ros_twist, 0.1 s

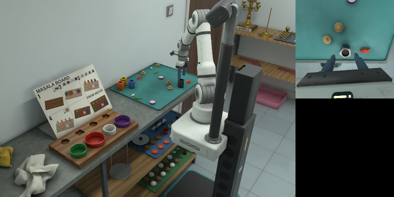R 403 -293 94, 0 0 -100, 9 -100 0, 60. Base. Camera -558 1334 1043, 52 -68 -52, -79 -61 1

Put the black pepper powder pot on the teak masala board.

twist: {linear: {x: 0.003, y: -0.004, z: -0.046}, angular: {x: 0.00, y: 0.00, z: -0.04}}
gripper: {position: 0.060}
cmd_vel: {linear: {x: 0.000, y: 0.000}, angular: {z: 0.00}}
